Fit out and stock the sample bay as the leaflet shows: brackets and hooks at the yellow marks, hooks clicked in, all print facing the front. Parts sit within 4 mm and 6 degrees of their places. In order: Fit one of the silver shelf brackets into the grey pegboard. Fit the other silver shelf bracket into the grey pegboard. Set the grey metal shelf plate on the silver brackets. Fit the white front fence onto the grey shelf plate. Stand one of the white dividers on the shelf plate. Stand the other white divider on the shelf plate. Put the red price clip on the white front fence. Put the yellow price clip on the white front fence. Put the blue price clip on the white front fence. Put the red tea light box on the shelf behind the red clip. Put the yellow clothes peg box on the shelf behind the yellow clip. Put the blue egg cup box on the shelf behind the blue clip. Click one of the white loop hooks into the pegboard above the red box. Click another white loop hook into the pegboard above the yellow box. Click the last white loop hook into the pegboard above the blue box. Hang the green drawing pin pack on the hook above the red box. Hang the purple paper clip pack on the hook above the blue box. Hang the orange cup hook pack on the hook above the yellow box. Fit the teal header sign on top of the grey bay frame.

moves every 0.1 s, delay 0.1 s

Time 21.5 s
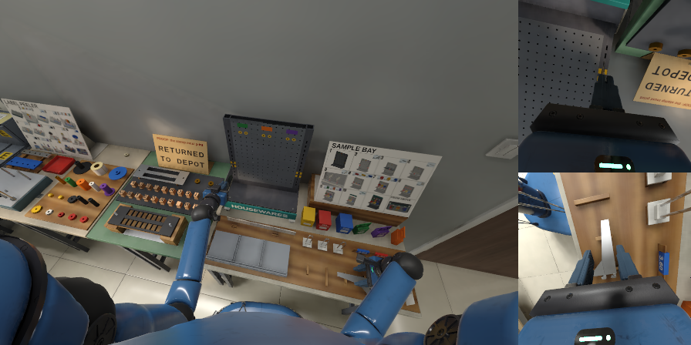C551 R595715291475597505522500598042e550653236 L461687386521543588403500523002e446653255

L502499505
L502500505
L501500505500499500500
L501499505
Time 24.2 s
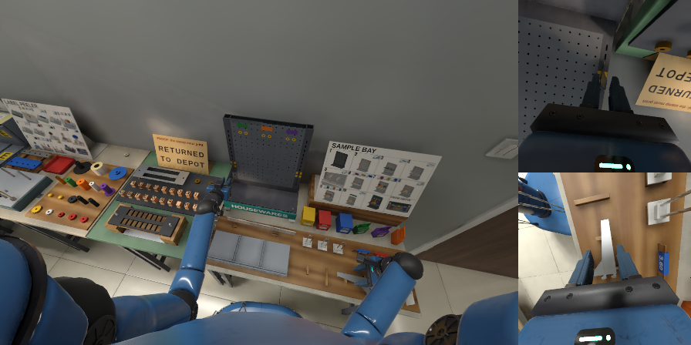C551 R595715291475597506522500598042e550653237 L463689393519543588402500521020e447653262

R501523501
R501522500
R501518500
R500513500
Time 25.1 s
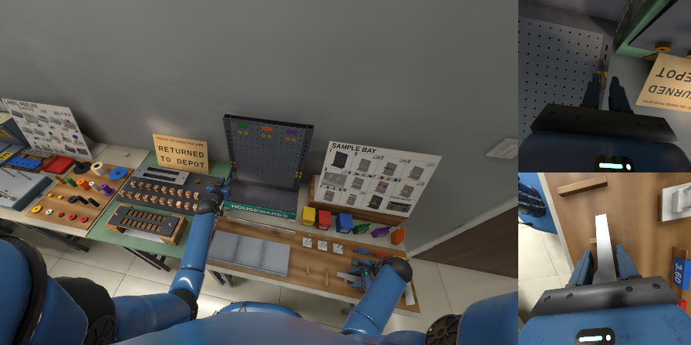C551 R596728292475597506522500597042e552653238 L463689393519543588402500521020e447653262

R500500500500500500460
R499500499500500500463
hold
R500499500
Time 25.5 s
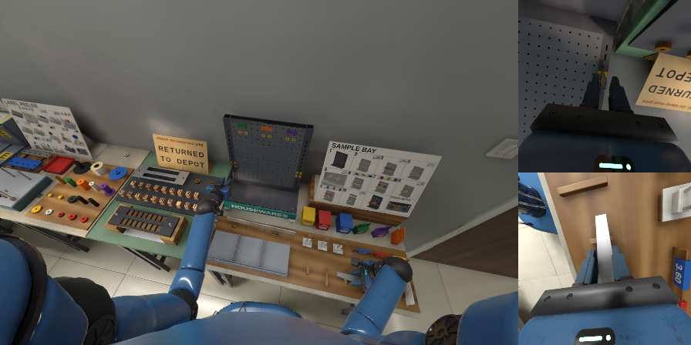C551 R596728292475597506522500597028e551653238 L463689393519543588402500521020e447653262

hold
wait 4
R500490500 L498494489
R499478501501499500500 L497489477
R494470505503498502500 L499486468498501499500
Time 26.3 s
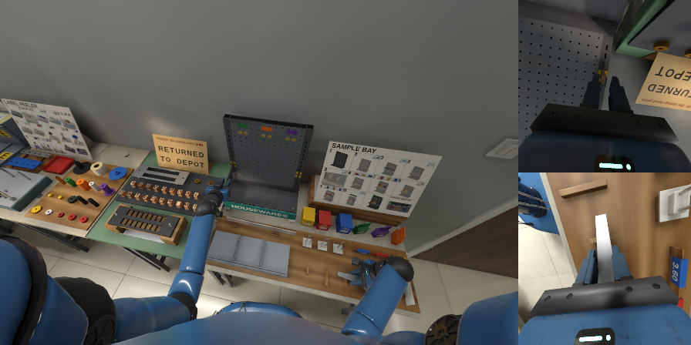C551 R596725292475597506522500597028e551653237 L462687389519543588402500521020e447653259

R487466510504496504500 L505485465497503497500
R479467517507493506500 L520490468494506495500
R472471524510491508500 L535496473490509492500
R470475528511490508500 L541500478488510491500
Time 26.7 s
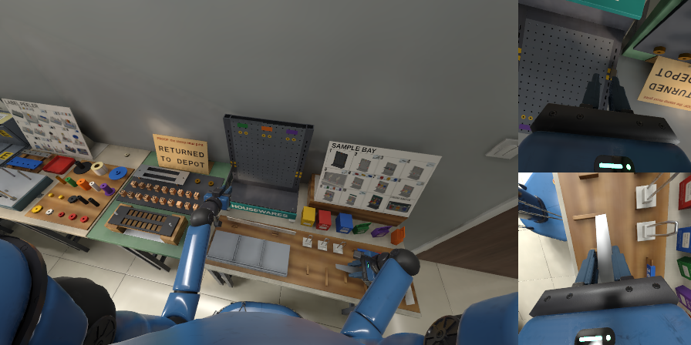C551 R589711298468594512515492599028e550653237 L468682375527548583404507527020e446653248

R470477530511490508500 L543501481488510491500
R470476532512491508500 L543500482488511491500
R470474533513491508500 L542498481488511491500
R470474534514491508500 L542496479488511492500
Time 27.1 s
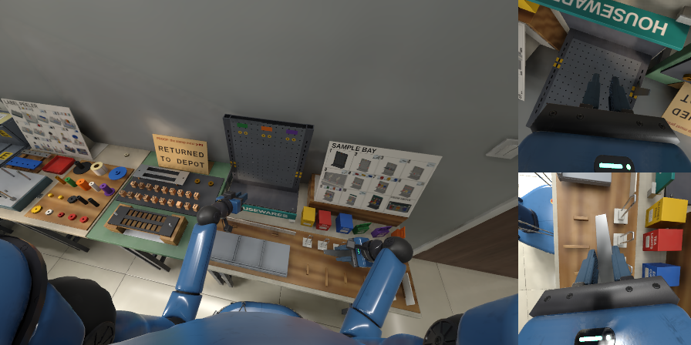C551 R576700311456587522502476597028e551653237 L486682366545558568411525538020e446653247

R471474535514491508500 L541493477488512492500
R470476535513491507500 L540491477488512491500
R469479534513491507500 L539490476488511491500
R468482531513490508500 L537487475488511491500
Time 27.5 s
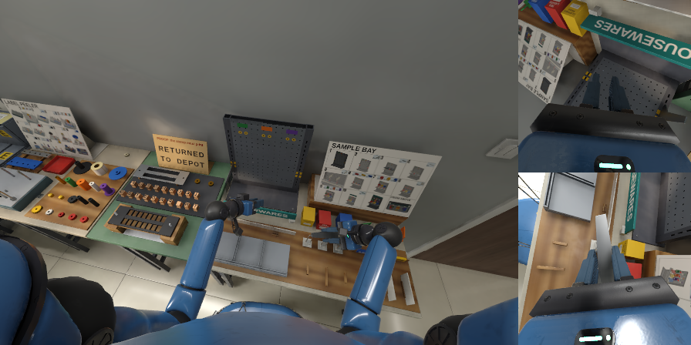C551 R564691325445578530493460591028e554653241 L501680357560561551420540545020e446653250

R468485529512490508500 L536485473488511492500
R468487526511490508500 L534484472488511492500
R469488523510490508500 L532483471488511492500
R476491517508493506500 L525485475490509494500
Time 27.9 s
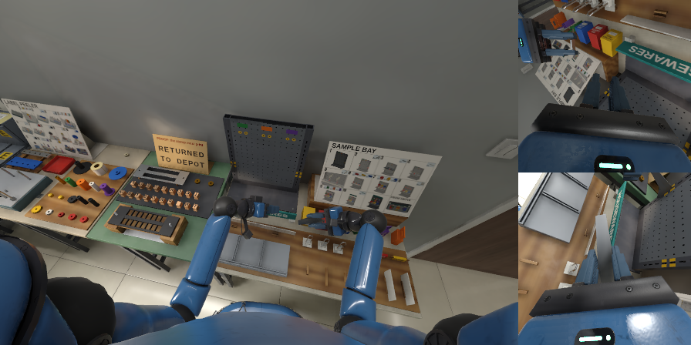C551 R549683339430564533484442580028e556653246 L518673344575560527435560548020e447653254

R484494511505496504500 L517489482492507496500
R490496506503498503500 L509493490
R494497504502498502500 L504497496499502499500
R497498502
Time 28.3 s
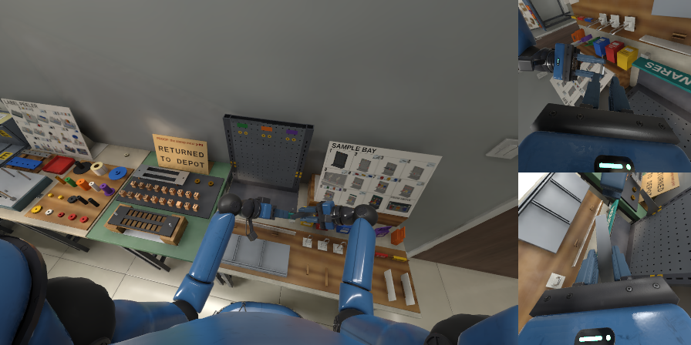C551 R542681343425557532483435574028e557653249 L524669337580559515442567547020e449653256

R498499502501499501500
R498499501
hold
hold
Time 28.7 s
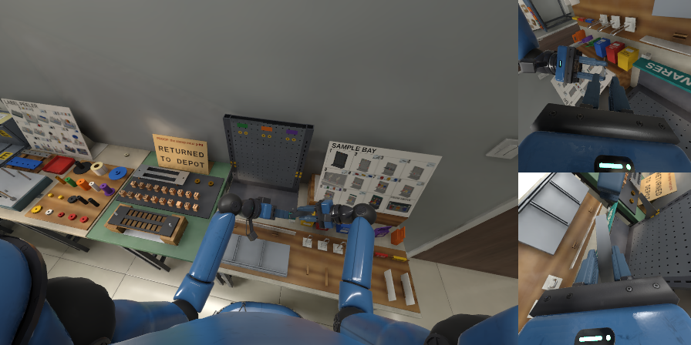C551 R541680344424556532482434573028e558653250 L525669337580559514443567547020e449653256

hold
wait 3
L507505501
L514510502499499500500
L516511503
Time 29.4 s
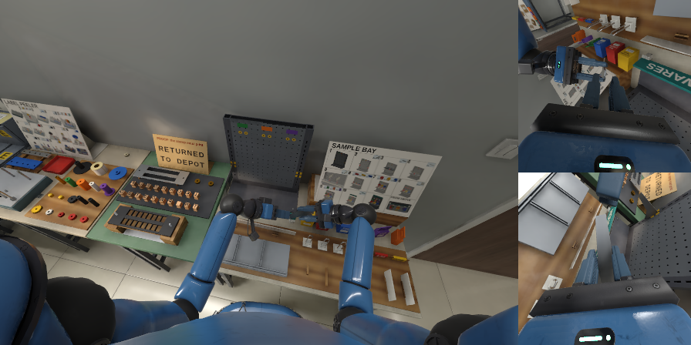C551 R541681344424556532482434573028e558653250 L527671337580559514442567547020e449653257

L515510503
L513509502
L510507502
L506504501
